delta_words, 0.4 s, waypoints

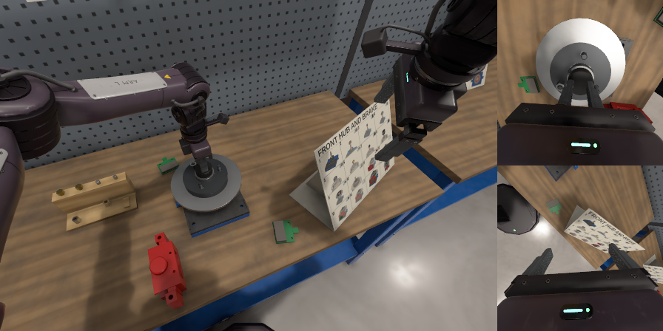R 234 266 312, 0 96 29, 19 -29 94, 110. L -144 554 461, 0 100 0, 44 0 -90, 25. Base. Head 0 50. Camera 721, 0 77 64, 100 0 0

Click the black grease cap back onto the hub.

R away 2 tipaway 0 L down 8 tipaway 0 B500500500
